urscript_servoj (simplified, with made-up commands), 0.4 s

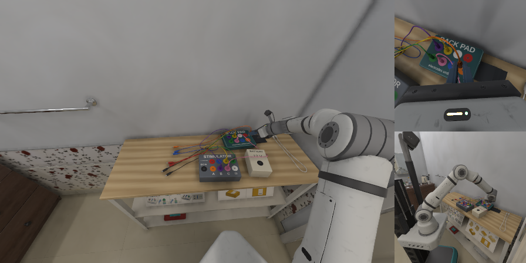R joints -24 41 88 59 43 -99, 625 397 105, 7 68 -73, 99 -15 -4, 10. Torso joints 406. Base. Head 46 43. Camera -18 210 663, 51 53 -68, 72 -69 0
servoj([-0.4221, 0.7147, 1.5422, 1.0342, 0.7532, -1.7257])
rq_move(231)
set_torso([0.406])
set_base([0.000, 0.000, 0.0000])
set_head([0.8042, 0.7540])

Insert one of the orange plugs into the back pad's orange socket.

servoj([-0.4099, 0.7376, 1.5552, 1.1092, 0.7497, -1.8734])
rq_move(255)
